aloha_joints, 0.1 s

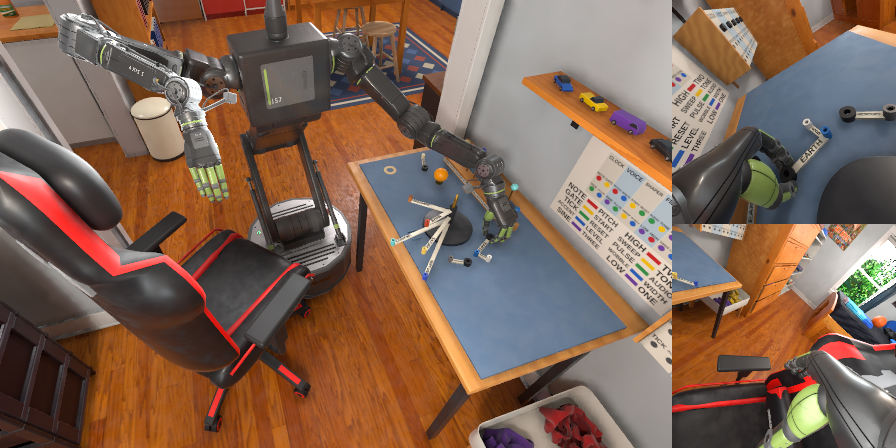R joints -1 120 8 136 83 -50 61, 381 -290 988, 0 0 -100, 100 0 0, 96, tips 15 -12 123, 21 106 124, 4 106 125, -13 107 122, -28 104 102. L joints 51 28 -7 38 33 -54 -10, 657 452 724, 2 -6 -100, -99 -16 -1, 19, tips 15 -28 125, 24 -61 126, 7 -63 126, -10 -40 66, -21 -39 60. Torso joints 339. Base. Camera 1154 -287 1604, -62 26 -74, 39 92 -1
[0.885, 0.488, -0.129, 0.663, 0.572, -0.942, -0.178, 0.19, 0.015, -0.028, 0.125, 0.024, -0.061, 0.126, 0.007, -0.063, 0.126, -0.010, -0.040, 0.066, -0.021, -0.039, 0.060, -0.009, 2.098, 0.144, 2.380, 1.453, -0.878, 1.069, 1.00, 0.015, -0.012, 0.123, 0.021, 0.106, 0.124, 0.004, 0.106, 0.125, -0.013, 0.107, 0.122, -0.028, 0.104, 0.102, 0.339, 0.000, 0.000, 0.000]

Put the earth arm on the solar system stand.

[0.885, 0.488, -0.129, 0.661, 0.573, -0.942, -0.178, 0.02, 0.016, -0.041, 0.121, 0.023, -0.057, 0.124, 0.006, -0.059, 0.124, -0.010, -0.040, 0.064, -0.021, -0.039, 0.058, -0.009, 2.098, 0.144, 2.380, 1.453, -0.878, 1.069, 1.00, 0.015, -0.012, 0.123, 0.021, 0.106, 0.124, 0.004, 0.106, 0.125, -0.013, 0.107, 0.122, -0.028, 0.104, 0.102, 0.339, 0.000, 0.000, 0.000]
